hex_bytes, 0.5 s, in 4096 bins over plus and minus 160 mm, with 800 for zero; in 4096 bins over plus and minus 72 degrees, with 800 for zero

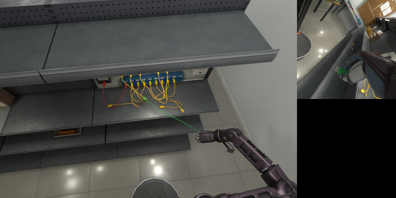R 307 881 230, -3 97 26, -99 0 -10, 13, tips 13 26 104, 18 51 106, 4 52 106, -11 46 103, -23 46 92. Base. Camera 2001, -1 87 50, 100 1 0

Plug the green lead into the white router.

5AA5BD7978727A196CFE27F77E6813800800800800800800800800800800800800800800800
